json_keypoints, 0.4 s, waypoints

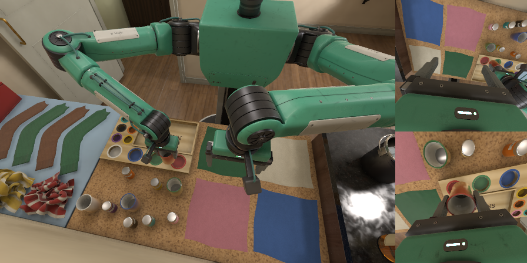R 479 -240 141, 1 0 -100, -2 -100 0, 59. L 578 4 375, 0 0 -100, 0 -100 0, 110. Base. Camera 762 -43 817, -51 -12 -85, -18 98 -3
{"right": {"points": [478.3, -239.1, 261.4, 479.7, -199.9, 141.3, 478.3, -279.3, 141.6]}, "left": {"points": [578.1, 3.4, 494.7, 577.8, -61.4, 374.6, 577.8, 68.6, 374.8]}, "base": [0.0, 0.0, 0.000]}

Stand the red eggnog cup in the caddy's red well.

{"right": {"points": [462.3, -206.5, 229.3, 463.7, -168.5, 109.3, 462.5, -244.1, 109.2]}, "left": {"points": [578.3, 2.9, 494.3, 578.2, -62.0, 374.2, 578.1, 68.0, 374.4]}, "base": [0.1, -0.2, 0.000]}
